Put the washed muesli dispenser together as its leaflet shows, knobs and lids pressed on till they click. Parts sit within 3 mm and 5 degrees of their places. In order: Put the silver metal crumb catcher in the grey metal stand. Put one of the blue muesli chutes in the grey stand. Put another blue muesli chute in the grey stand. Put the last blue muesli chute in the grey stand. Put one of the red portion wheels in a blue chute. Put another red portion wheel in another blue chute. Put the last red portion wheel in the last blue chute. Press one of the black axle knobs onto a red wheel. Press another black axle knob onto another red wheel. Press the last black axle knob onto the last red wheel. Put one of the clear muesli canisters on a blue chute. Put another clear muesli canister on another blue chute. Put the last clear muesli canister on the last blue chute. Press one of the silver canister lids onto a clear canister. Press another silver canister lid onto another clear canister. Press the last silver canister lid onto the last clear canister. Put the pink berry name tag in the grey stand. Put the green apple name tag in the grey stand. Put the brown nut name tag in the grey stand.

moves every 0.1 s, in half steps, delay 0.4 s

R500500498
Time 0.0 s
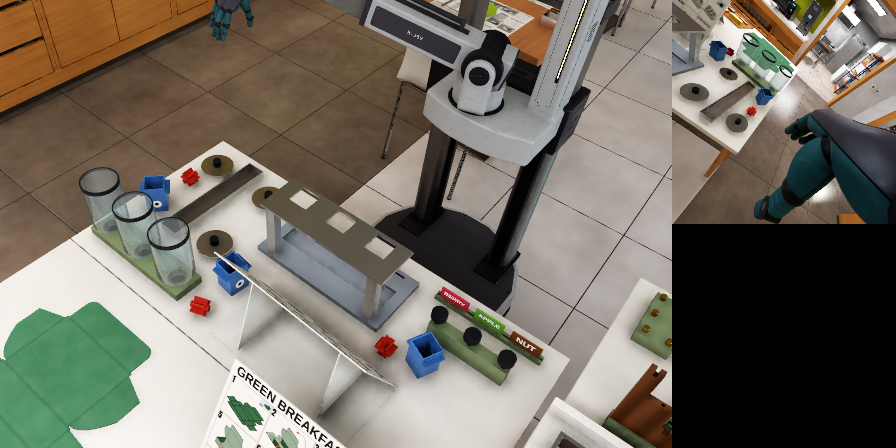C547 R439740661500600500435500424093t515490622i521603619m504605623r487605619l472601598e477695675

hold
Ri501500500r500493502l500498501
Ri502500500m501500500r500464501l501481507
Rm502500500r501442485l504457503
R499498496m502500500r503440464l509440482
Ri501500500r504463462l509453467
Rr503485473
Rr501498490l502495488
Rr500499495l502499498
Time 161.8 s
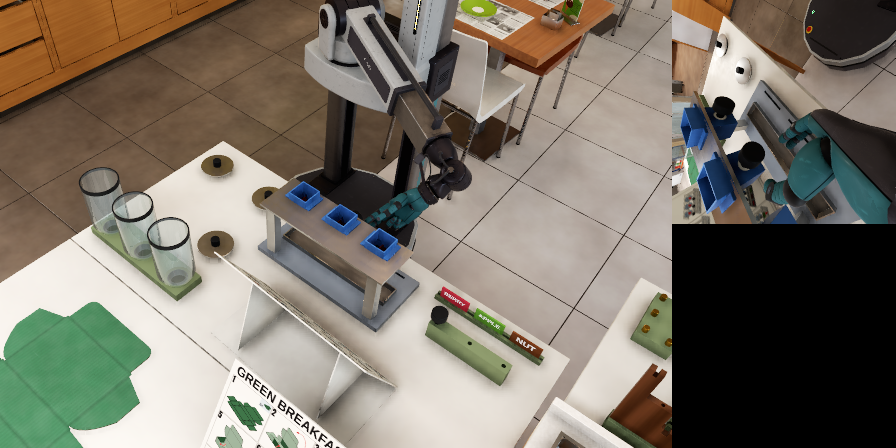C547 R541788520422513440477585548055t515513622i524583623m507583623r491532578l482532570e578755558

R524504472483522470500
R522502472483520470500
R524500472483520470500
R526500474483522472500
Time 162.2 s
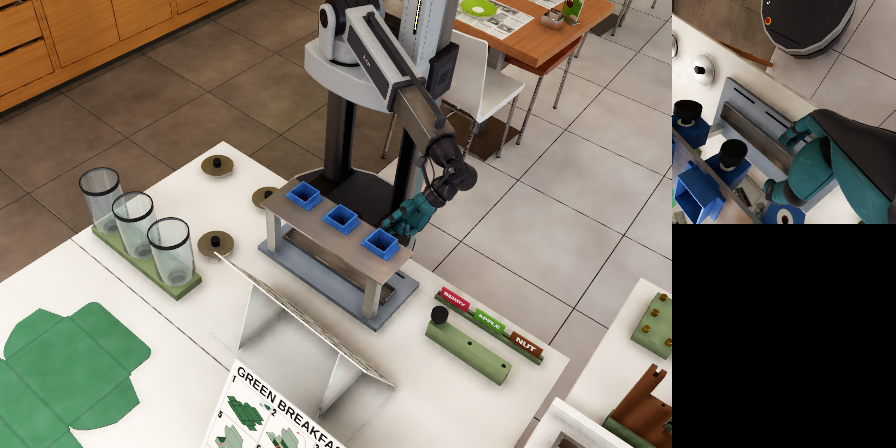C547 R547790515418523448503593537055t515513622i524583623m507583623r491532578l482532570e579750551

R528498473485522472500
R526496472485522472500
R526496472485524472500
R526496472485526472500
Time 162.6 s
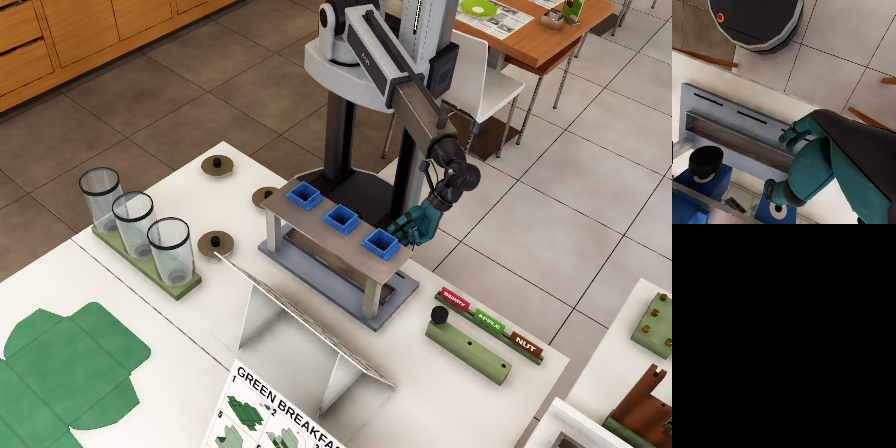C547 R552791510416535458528593523055t515513622i524583623m507583623r491532578l482532570e579745545

R526494470485526472500
R526492470485526472500
R526492470487526472500
R526490470488526474500
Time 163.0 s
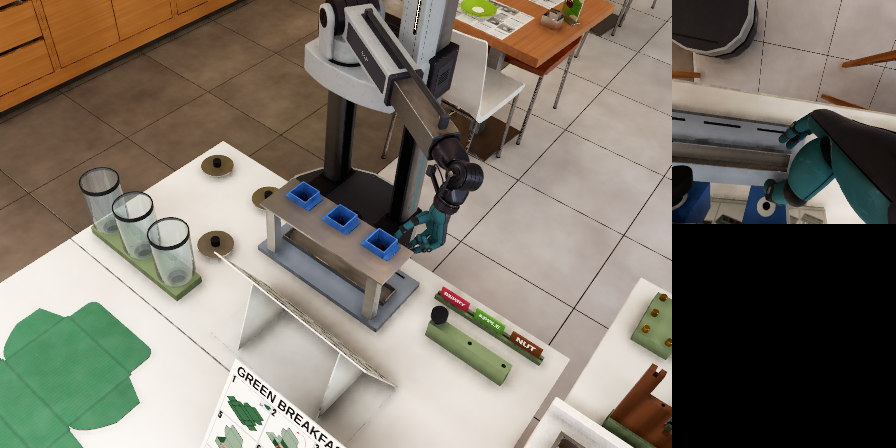C547 R558791505418546467546588509055t515513622i524583623m507583623r491532578l482532570e578740539

R523490466490528473500
R521490466490528473500
R521490464490528473500
R521490466490528473500
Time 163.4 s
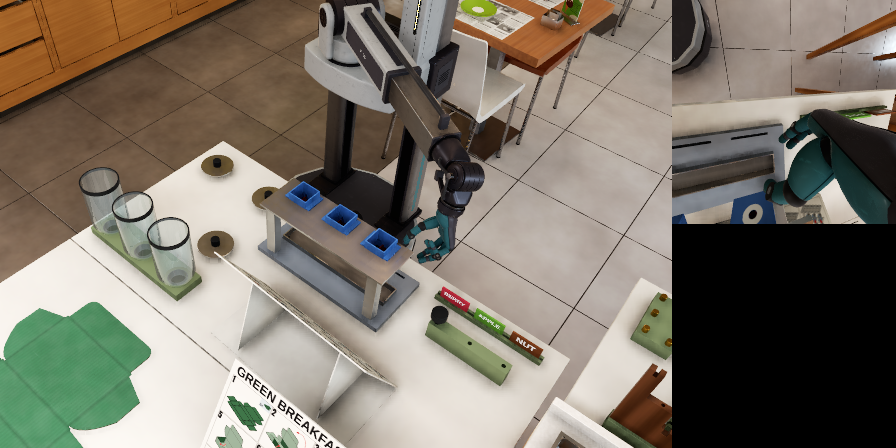C547 R565790498424561479564575487055t515513622i524583623m507583623r491532578l482532570e577736533

R517490465490530475500
R514492463492530475500
R512492460492530473500
R510492460492528473500
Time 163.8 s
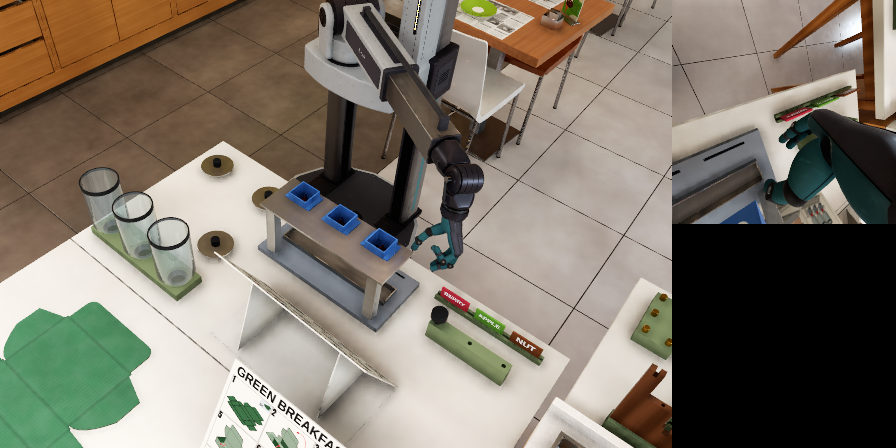C547 R570789492432572488572563470055t515513622i524583623m507583623r491532578l482532570e575733527

R508494460492530475500
R508496458492530475500
R505498457492530475500
R501500457492530475500
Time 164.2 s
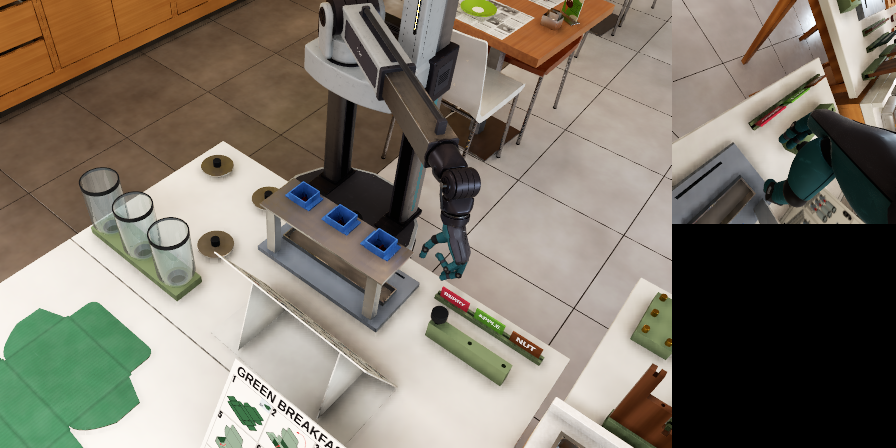C547 R575787484447585498573545448055t515513622i524583623m507583623r491532578l482532570e573731521

R499500458492530475500
R497502456492530475500
R495506456492530475500
R495508456492530473500
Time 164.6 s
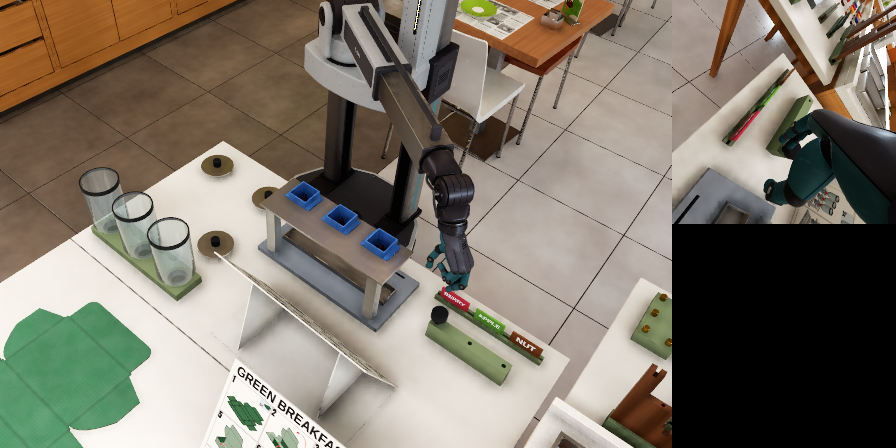C547 R578787475463593503566529431055t515513622i524583623m507583623r491532578l482532570e569730515

R491512457492528473500
R489514459492528475500
R489516469493524479500
R493516483494516485500
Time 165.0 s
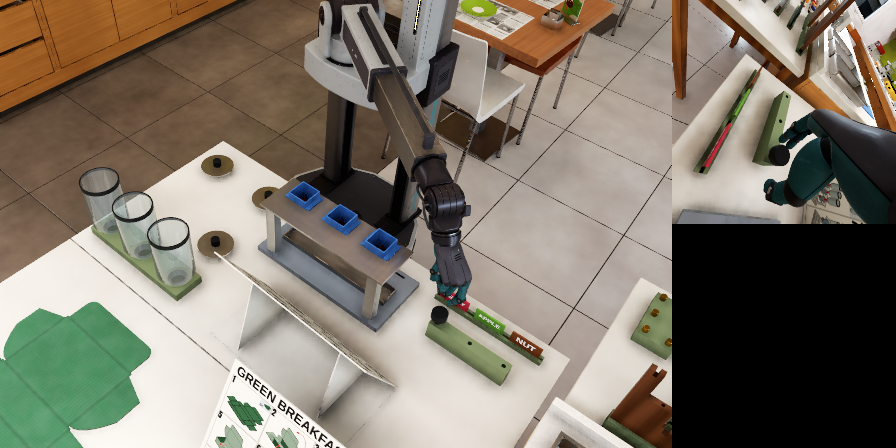C547 R578788466481598505553514416055t515513622i524583623m507583623r491532578l482532570e565733510

R495510493495508493500
hold
hold
hold
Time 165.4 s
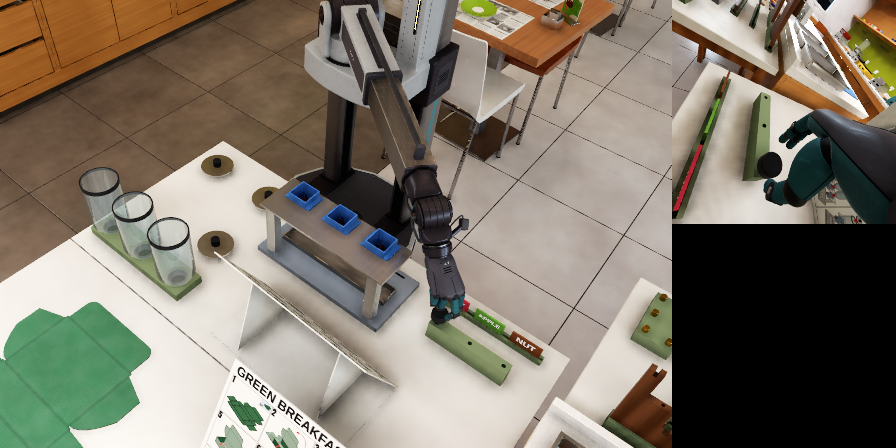C547 R577791458498600502538502407055t515513622i524583623m507583623r491532578l482532570e560738506

R498514500500500498500t500504500i500499500m499496500
R500528498t500505500i500497500m499495500
R498534498m500495500
R498530498i500497500m500495500
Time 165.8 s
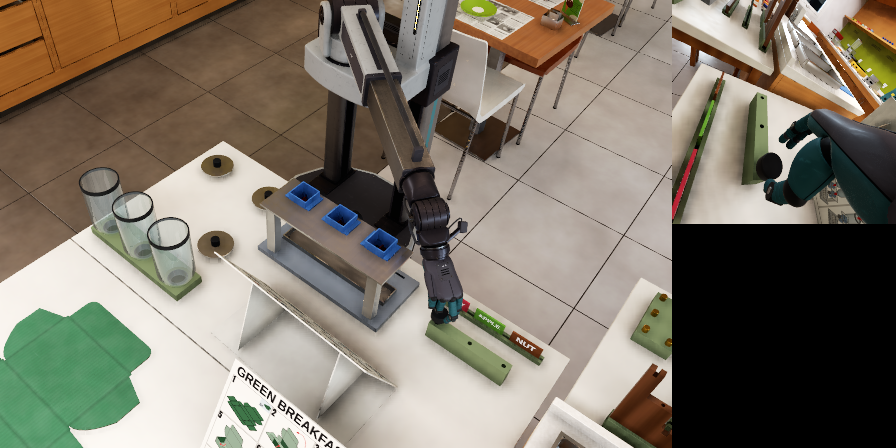C547 R577792458500600500536500407055t515513622i524583623m507583623r491532578l482532570e559740507

R498520500i500497500m500495500
Ri500497500m500495500
Rt500502500i500497500m500495500
Ri500495500m500495500
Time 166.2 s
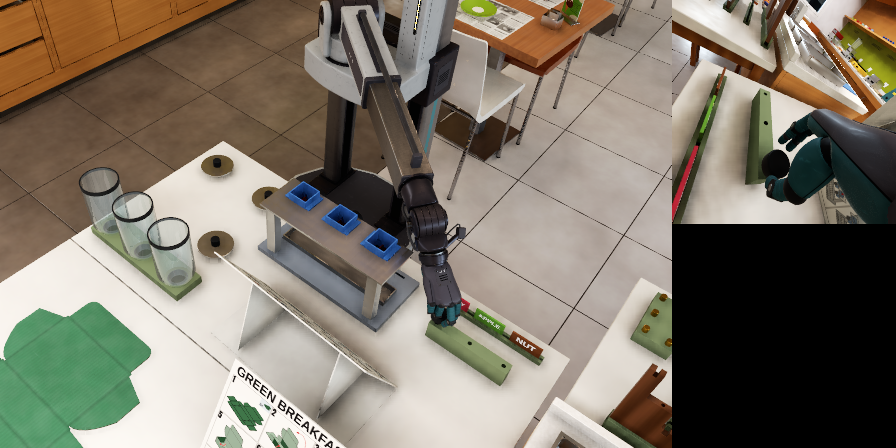C547 R577798458501600500536500407047t515517622i524580623m506578623r491532578l482532570e559744507

Rt500504500i500494500m500495500
Rt500505500i500493500m500494500
Rt500501500i500493500m500500499
Ri500493500m500500499
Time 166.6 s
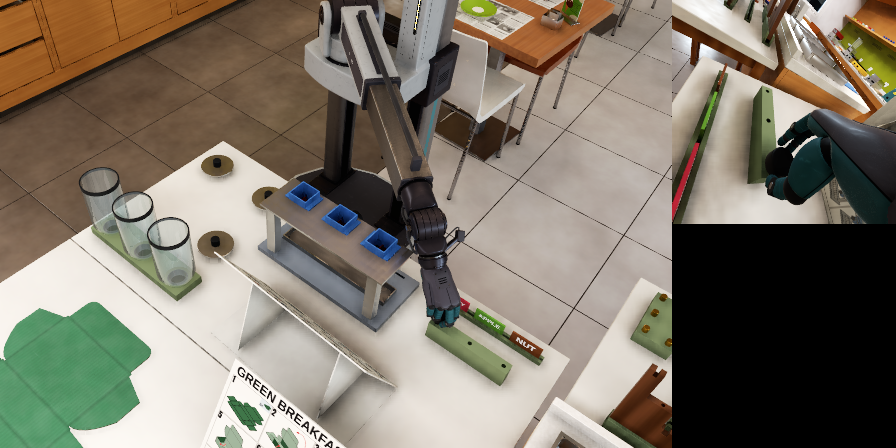C547 R578800458501600500536500407042t515518622i524577623m506572623r491532578l482532570e559746507

Rt500500499i500493499
Rt500507498i500497499m500496499
Rt501514497i499496499m500494499r500499497l501499498
Rt501514497r500499496l502499496
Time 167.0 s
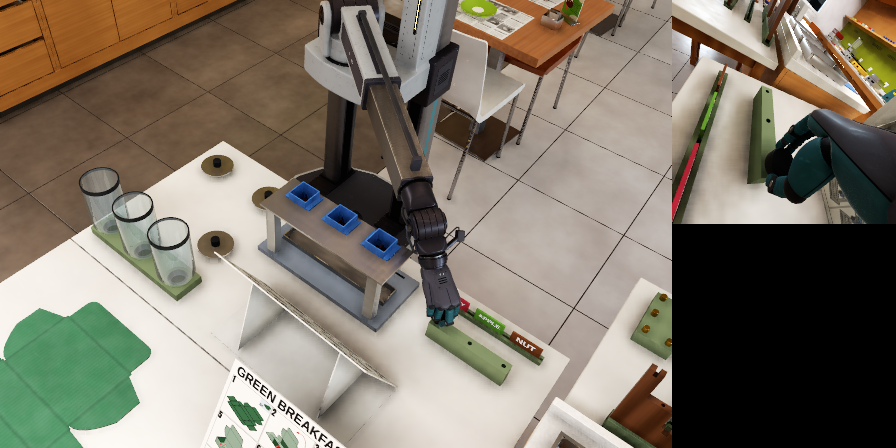C547 R578799458501600500536500407035t515519623i524569623m506569624r491532578l482532570e559746507

Ri499495499m500494499r500499496
Ri499494499r500499496l502500496
R498494500t501511498m500493498r500499496l501499496
R498476500r500499496l501499496
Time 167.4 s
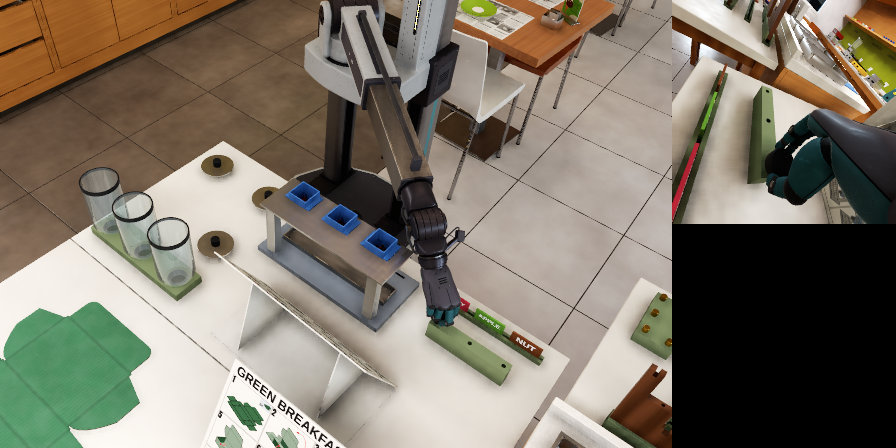C547 R578800458501600500536500407033t515520622i524567623m506569623r492532578l482532570e559746507

R496454501r500499496l501499496
R496442501r500499496l501500496
R496438501500500502500r500499496
R499450508499494508500r500499496l500500498
